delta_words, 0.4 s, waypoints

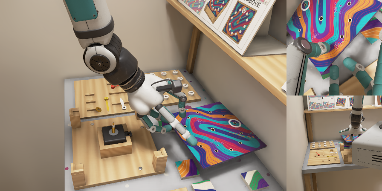R 98 416 469, 67 74 6, -74 67 -7, 34, tips 0 -25 147, 110 -36 132, 14 20 147, -15 20 147, -113 -36 129. Base. Camera 510, 3 59 80, 100 -5 0

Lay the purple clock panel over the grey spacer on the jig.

R right 16 down 37 away 1 tipright 4 close 1t500500500i503499497m500499499r500500500l500500499 B500500500
